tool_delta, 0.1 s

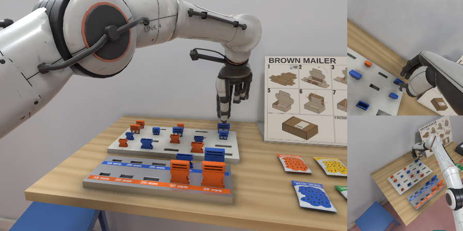R 167 235 765, 0 100 2, 19 -2 98, 23, tips 21 45 177, 34 89 178, 9 88 178, -14 57 94, -31 55 84. Base. Camera 318, 0 30 96, 100 1 0

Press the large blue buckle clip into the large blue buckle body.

R498505507498500500499t500500500m500500500r500500500l500500500
